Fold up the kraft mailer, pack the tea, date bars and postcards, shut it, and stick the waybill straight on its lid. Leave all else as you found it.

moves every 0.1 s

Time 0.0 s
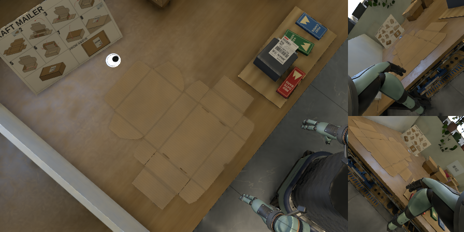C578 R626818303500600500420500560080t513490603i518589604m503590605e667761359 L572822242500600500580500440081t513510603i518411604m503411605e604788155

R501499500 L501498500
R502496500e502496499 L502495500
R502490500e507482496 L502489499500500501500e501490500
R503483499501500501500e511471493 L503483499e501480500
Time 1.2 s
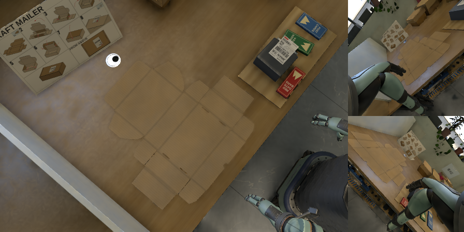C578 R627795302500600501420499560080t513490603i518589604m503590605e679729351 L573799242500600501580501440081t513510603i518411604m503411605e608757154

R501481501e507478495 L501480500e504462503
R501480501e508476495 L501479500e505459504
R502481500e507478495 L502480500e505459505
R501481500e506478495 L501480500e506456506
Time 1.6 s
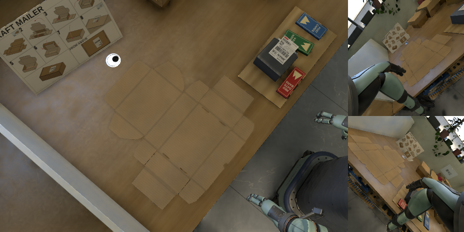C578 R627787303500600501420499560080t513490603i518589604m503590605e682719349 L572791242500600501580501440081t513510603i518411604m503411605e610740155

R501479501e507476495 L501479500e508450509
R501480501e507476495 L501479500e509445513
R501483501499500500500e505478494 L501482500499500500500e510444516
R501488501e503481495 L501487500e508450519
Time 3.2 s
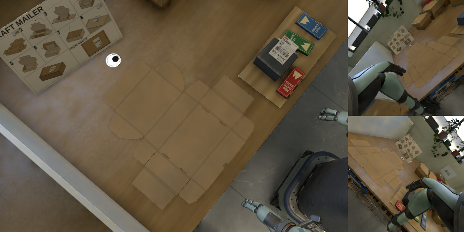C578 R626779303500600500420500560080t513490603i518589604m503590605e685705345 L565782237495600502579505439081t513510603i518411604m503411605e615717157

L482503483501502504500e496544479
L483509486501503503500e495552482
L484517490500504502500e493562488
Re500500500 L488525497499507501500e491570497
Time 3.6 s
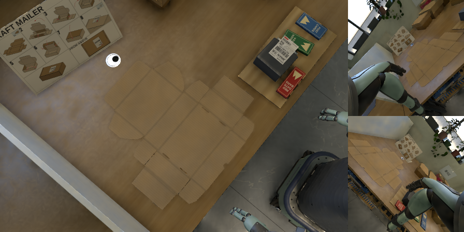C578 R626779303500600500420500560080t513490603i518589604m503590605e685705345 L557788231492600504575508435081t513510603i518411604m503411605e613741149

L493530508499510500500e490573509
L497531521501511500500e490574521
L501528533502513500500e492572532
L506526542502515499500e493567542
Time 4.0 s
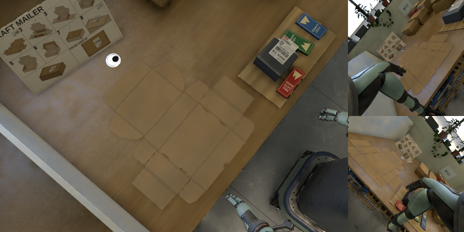C578 R626779303500600500420500560080t513490603i518589604m503590605e685704345 L555801240494600506564508424081t513510603i518411604m503411605e609773157

L512523550503517499500e495560550
L518519555503518500500e498551555
L522514557502519500500e501542558
L525509556502519501500e503532557
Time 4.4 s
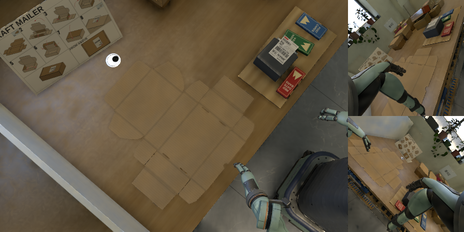C578 R626779303500600500420500560080t513490603i518589604m503590605e685704345 L563811267498599510537510408081t513510603i518411604m503411605e607796181

L527505551502518502500e506524552
L525501544502515502500e506517545
L522498536502512501500e506511536
L517498525501509501500e505507526
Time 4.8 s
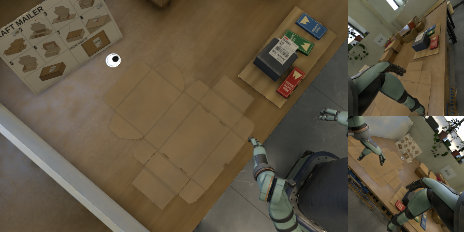C578 R627779303500600500420500560080t513490603i518589604m503590605e685704345 L573812286499599513516513402081t513510603i518411604m503411605e609804201

L511497514501505501500e503504515
L505498505501502501500e501502507
hold
hold
hold
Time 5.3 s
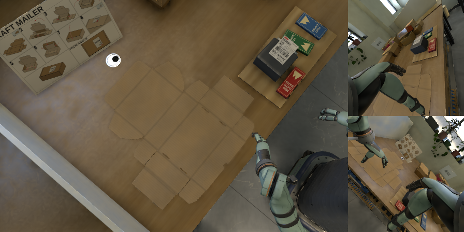C578 R627779303500600500420500560080t513490603i518589604m503590605e685704345 L574812288498599514512514402081t513510603i518411604m503411605e610805205

L501498500
hold
L502497500
L502496500
L502497500
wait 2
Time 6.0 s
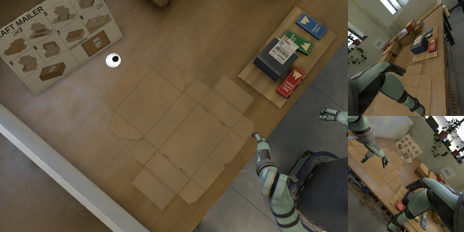C578 R626779303500600500420500560080t513490603i518589604m503590605e685704345 L574812288498599514512514402081t513510603i518411604m503411605e610805204

hold
R502500498499500500500
R503503494495501498500
R504508487489502496500e497509505
R506512479482503495500e496514507
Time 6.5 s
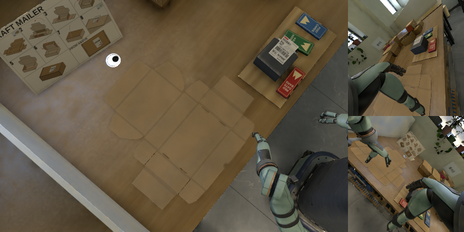C578 R627781301502600494421505561080t513490603i518589604m503590605e684707346 L574812288498599514512514402081t513510603i518411604m503411605e610805204

R508514470475506493500e495521511
R510513461469508491500e495527514
R511509454462511489500e495534515
R509500449456515486500e496538516
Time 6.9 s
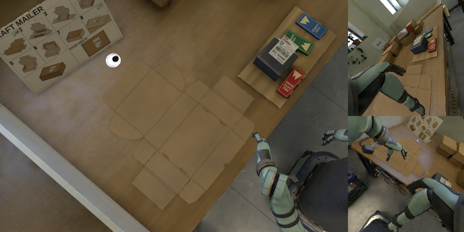C578 R631787284511588455430539559080t513490603i518589604m503590605e681718351 L574812288498599514512514402081t513510603i518411604m503411605e610805204

R505488447450519483500e498542516
R499475449444524479500e500549516
R490461459440529475500e505555518
R477450477437533472500e509560516
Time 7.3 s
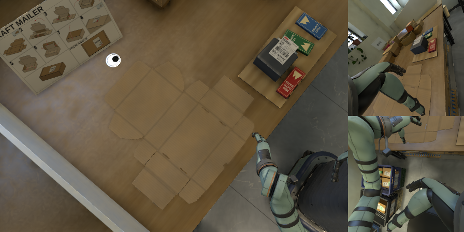C578 R630775258499516401471595515080t513490603i518589604m503590605e681737357 L574812288498599514512514402081t513510603i518411604m503411605e610805204

R463445501434536468500e513562513
R452449527431538463500e517564509
R446462553430539460500e520564505
R445480576431539459500
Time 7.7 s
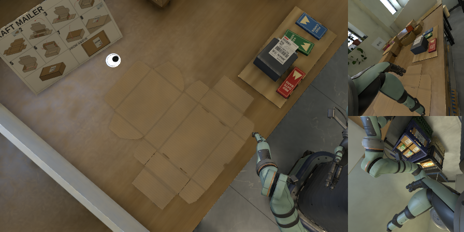C578 R607751269435447445505569428080t513490603i518589604m503590605e687761361 L574812288498599514512514402081t513510603i518411604m503411605e610805204

R451497590433538461500
R463511596438536464500e521545495
R476525595443534466500e520538494
R490539587448532467500e518532494
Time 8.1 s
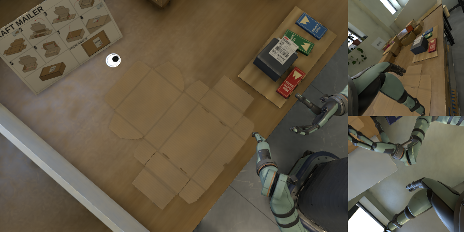C578 R588757313405487529472487405080t513490603i518589604m503590605e696779360 L574812288498599514512514402081t513510603i518411604m503411605e610805204

R502549577452529468500e517528494
R513555563455525468500e516525494
R523557548459521469500e516522493
R530555534463518471500e516520493
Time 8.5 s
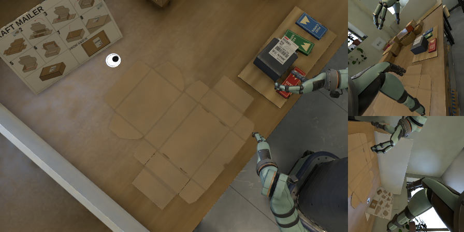C578 R593783342432558546427459445080t513490603i518589604m503590605e704790358 L574812288498599514512514402081t513510603i518411604m503411605e610805204

R534549522466514473500e514517494
R534542513470511475500e513514495
R533534507474508478500e511511495
R530526503479505482500e510509496
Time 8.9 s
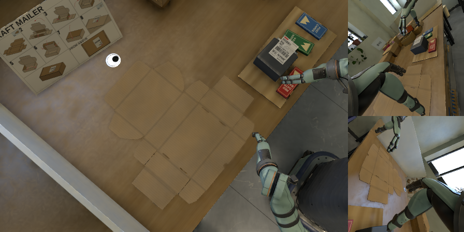C578 R608804348467593519407472476080t513490603i518589604m503590605e711797356 L574812288498599514512514402081t513510603i518411604m503411605e610805204

R526520500483504486500e508508497
R522514499486503489500e506506497
R516508499490501492500e503503498
R509504499495500495500e501501499
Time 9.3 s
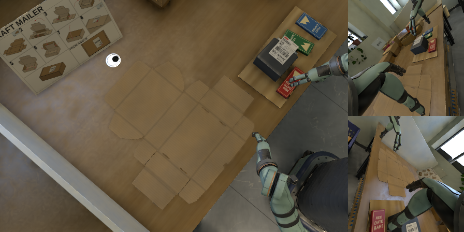C578 R618811348483599501403483484080t513490603i518589604m503590605e715800355 L575812288498599514512514402081t513510603i518411604m503411605e610805204

R504501499498500498500e499500499
hold
R501498499
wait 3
R501498499
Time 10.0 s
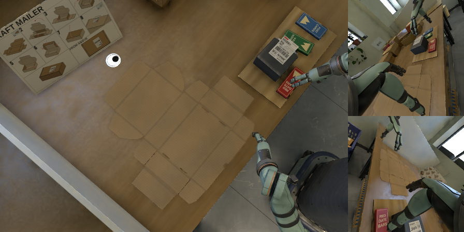C578 R619812348486599498402486484080t513490603i518589604m503590605e715800355 L575812288498599514512514402081t513510603i518411604m503411605e610805204

R502497499
hold
hold
hold
B503503500
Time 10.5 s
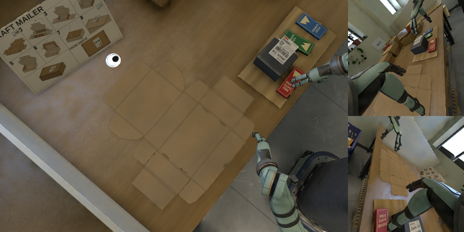C578 R619812348486599498402486484080t513490603i518589604m503590605e715800355 L575812288498599514512514402081t513510603i518411604m503411605e610805204

B509509499
B516517498
R496499498500500499500 B523524497
B529530496
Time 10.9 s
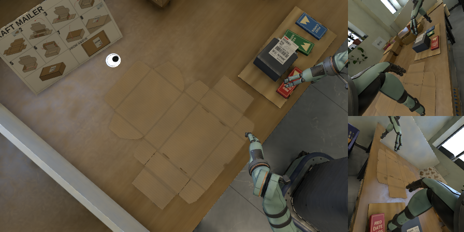C578 R611811347486599498402486485080t513490603i518589604m503590605e706800353 L566811288498599514512514402081t513510603i518411604m503411605e601805204

B534536496
B539541496
B542544495
R500499499 B544546495
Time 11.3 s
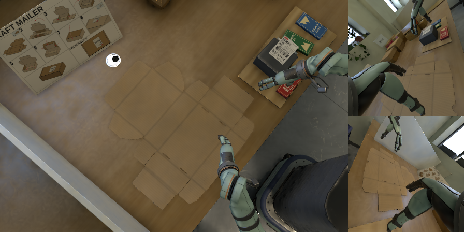C578 R591811344486599498402486486080t513490603i518589604m503590605e683799349 L545811286498599514511514402081t513510603i518411604m503411605e576805201

B545547495
B545547495
B543546495
B540543495
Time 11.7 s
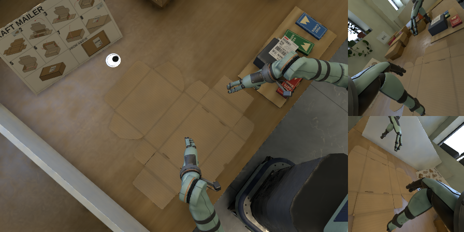C578 R560812341486599498402486488080t513490603i518589604m503590605e657800345 L514812283499599514509514401081t513510603i518411604m503411605e547805198

B537538495
B532533496
B526527497
B519520498
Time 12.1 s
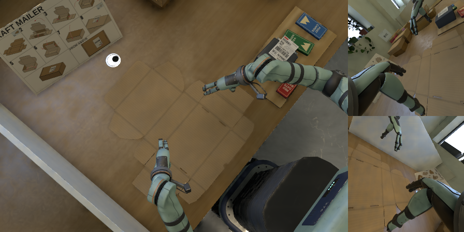C578 R543812340487599498402486489080t513490603i518589604m503590605e638800343 L495812282499599514508514401081t513510603i518411604m503411605e526805197

B512513499
B506506499
hold
hold
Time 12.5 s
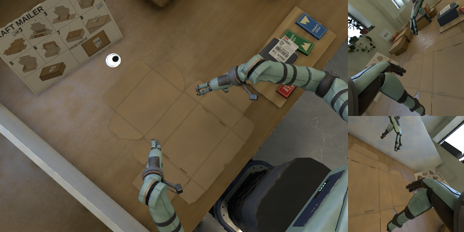C578 R537812339486599498402486489080t513490603i518589604m503590605e633800342 L489812282499599514507514401081t513510603i518411604m503411605e521805197

hold
hold
hold
hold
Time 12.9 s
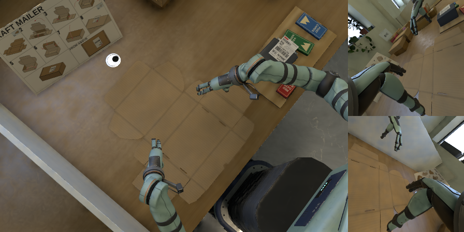C578 R537812339486599498402486489080t513490603i518589604m503590605e633800342 L489812282499599514507514401081t513510603i518411604m503411605e521805197

hold
hold
hold
Li499500500m500510501
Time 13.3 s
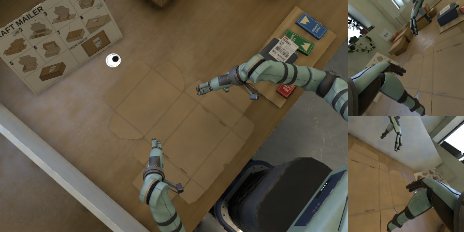C578 R537812339486599498402486489080t513490603i518589604m503590605e633800342 L489812282499599514507514401081t513510603i518411604m503411605e521805197

Li497500500m500537490
Li496500500m501549469
Li496500500m502537462
Lm501516471
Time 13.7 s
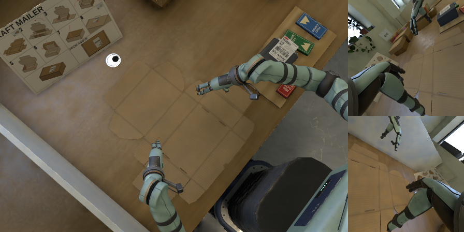C578 R537812339486599498402486489080t513490603i518589604m503590605e633800342 L489812282499599514507514401065t513510603i515411604m504455586e521805197

hold
Lm500502494
Lm500501496
hold
